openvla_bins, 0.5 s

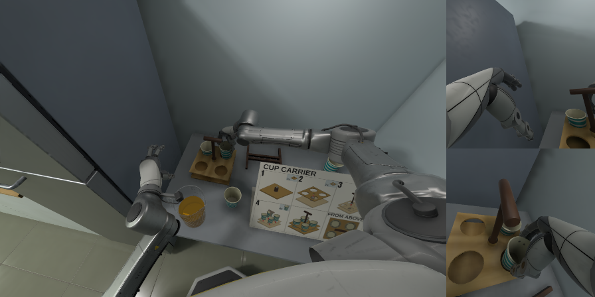R 15 -4 876, -4 76 65, -66 -51 55, 56, tips 13 14 134, 26 85 135, 7 87 135, -11 44 68. L -211 51 641, 10 -12 99, 41 91 6, 99, tips 9 7 134, 26 -108 135, 7 -109 135, -11 -44 71. Base. Head -17 49. Camera 768, 0 -66 -75

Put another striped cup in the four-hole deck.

128 142 142 128 128 128 128 128 128 128 128 128 128 128 128 128 128 128 128 128 128 128 128 128 128 244 128 128 128 128 128 128 128 128 128 128 128 128 128 128 128 128 128
